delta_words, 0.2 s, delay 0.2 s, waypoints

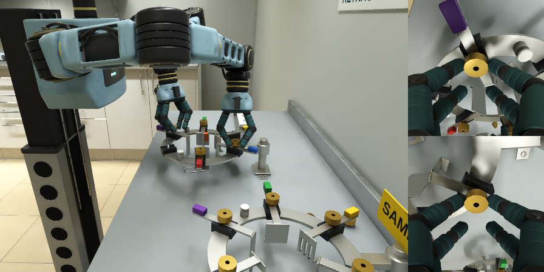R 85 319 718, -2 97 -24, 100 0 -9, 23, tips 19 -20 131, 19 20 131, -19 20 131, -19 -18 131. L -90 320 837, 14 97 -19, 81 0 59, 23, tips 19 20 131, 19 -19 131, -19 -18 131, -19 20 131. Base. Camera 452, 0 39 92, 100 0 0

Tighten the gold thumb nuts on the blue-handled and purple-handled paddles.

R right 3 down 2 near 1 ccw 10 close 20t500526487i500461477m500462479r500536478 L right 2 down 1 away 2 ccw 12 close 18t500478491i500530485m500528486r500470486 B500500500
